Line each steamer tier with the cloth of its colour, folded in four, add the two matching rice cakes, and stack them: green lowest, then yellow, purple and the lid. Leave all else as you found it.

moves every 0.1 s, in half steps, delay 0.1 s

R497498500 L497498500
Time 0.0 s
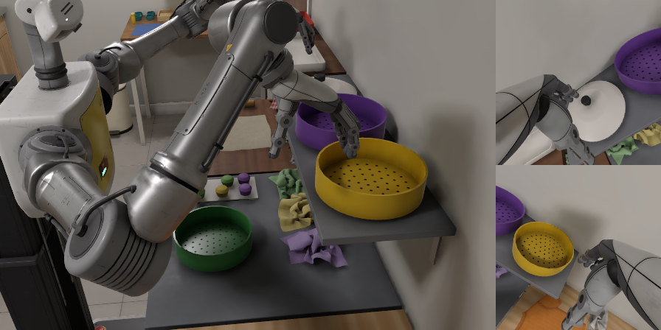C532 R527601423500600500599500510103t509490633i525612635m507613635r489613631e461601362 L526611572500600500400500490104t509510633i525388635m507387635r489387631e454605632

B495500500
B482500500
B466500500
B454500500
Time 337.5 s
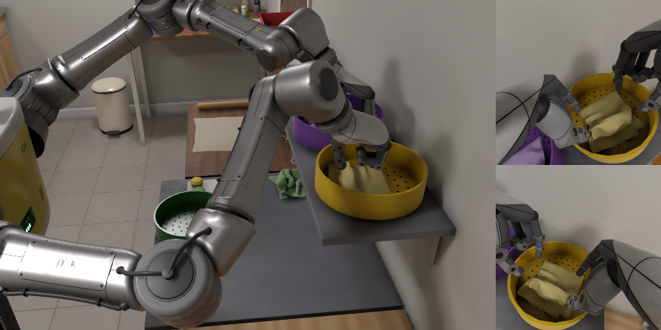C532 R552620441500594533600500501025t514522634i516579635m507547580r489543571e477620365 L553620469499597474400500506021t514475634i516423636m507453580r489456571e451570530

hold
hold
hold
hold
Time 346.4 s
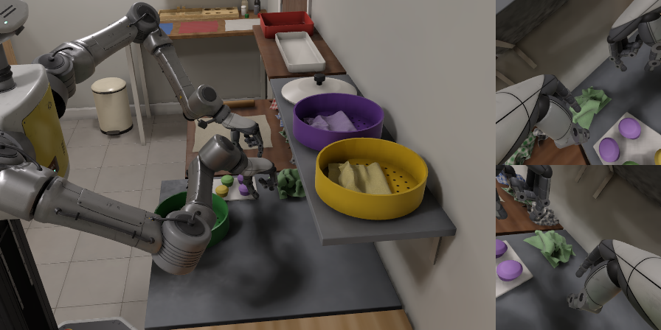C532 R509708541516598508587482545021t514525634i516577635m506547580r489543572e464666437 L499701583520598496403521515021t514475634i516423636m507453581r489456571e410609639

hold
hold
R499498499
R503504503499498501500t501503500i500498500 L504508502501500501500
R512518519495494507500t500502500 L522532510501498507500
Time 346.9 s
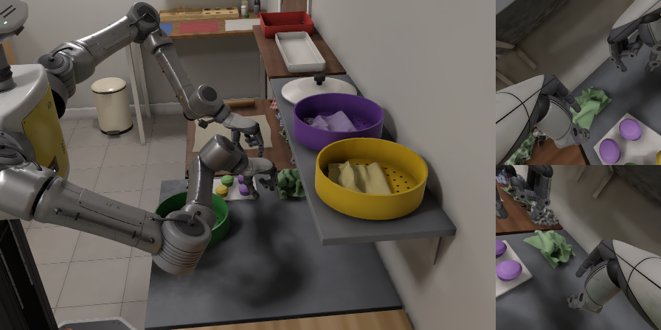C532 R509708541516598508587482545021t514525634i516577635m506547580r489543572e464666437 L500701583520598496403521515021t514475634i516423636m507453581r489456571e410609639

R520532534492492512500t500507499i500494499m500500498r500500498 L537552515502498511500i500501500
R523536541492490515500t500501500i499499500m500501500r500500499 L544556516502498514500
R524534538494490514500t501504500i500496500r499500500 L543552515502496514500
R521528535492490512500m500500501r500500501 L540542512504496513500
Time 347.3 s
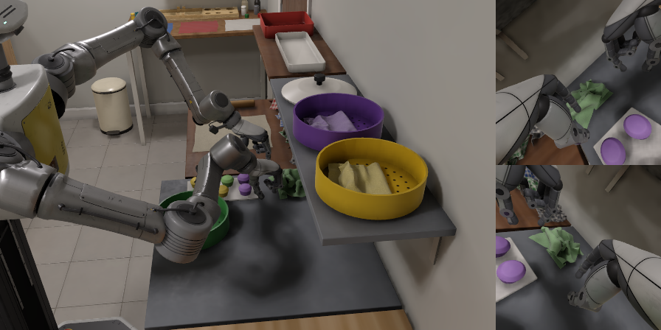C532 R512714547507600504586492551014t515529634i517573635m506547579r489543570e465664445 L506711586513599497402513515021t514475634i517424636m507453581r489456571e418613635

R520526534494492511500t500503500i500496500 L541534506504496513500e563506454
R522522537494494511500t501503500i500496500 L544528506504498510500e558502453
R522522537494494508500t501503500i500496500e489480577 L544526506503498506500e550510457
R518520532494494508500t500499500i500499500 L538522506503496506500e542510462
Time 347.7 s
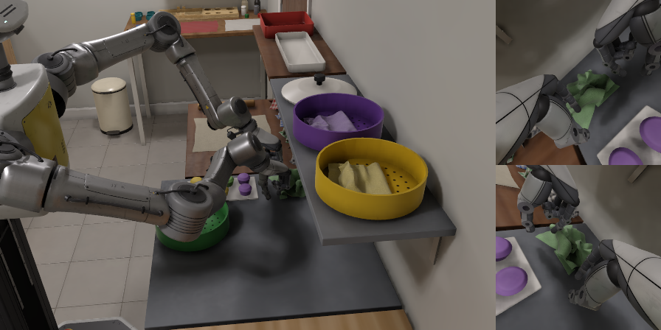C532 R517720555498600499583503556010t515532634i517571635m507547580r489543571e464660458 L515719588503600499401503513021t514475634i517424636m507453581r489456571e429614626

R514516522495496507500t500504499i500495499m500500499r500500499 L528518504501498504500e536514468
R505520509t500501500i500498500m500501500r499500500 L511522501
R501514501t500502500i500497500r500500499 L501520499
R499512499t500505499i501495499m500500498r500500498 L499514499
